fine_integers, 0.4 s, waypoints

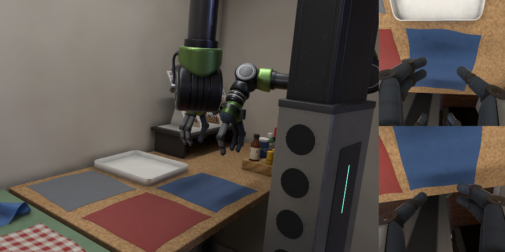R 212 -84 962, -1 -1 -100, 8 -100 1, 49, tips 0 -34 146, 12 33 146, -12 32 146. L 357 -72 964, -1 2 -100, 8 -100 -2, 50, tips 0 34 146, 12 -33 146, -12 -33 146. Base. Camera -419 752 1226, 69 -70 -19, -71 -71 6
21242,-8380,96236,31248,1228,-92,4927,0,-3366,14555,1151,3294,14638,-1152,3247,14647,35731,-7195,96359,-31172,-1190,104,5012,0,3414,14552,1152,-3308,14620,-1151,-3308,14620,0,0,0

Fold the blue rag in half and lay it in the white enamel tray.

21246,-8261,85411,31247,1235,-85,4971,0,-3390,14558,1151,3314,14636,-1152,3194,14652,35682,-7130,85478,-31167,-1185,94,5039,0,3440,14555,1152,-3272,14638,-1152,-3272,14638,-3,1,1
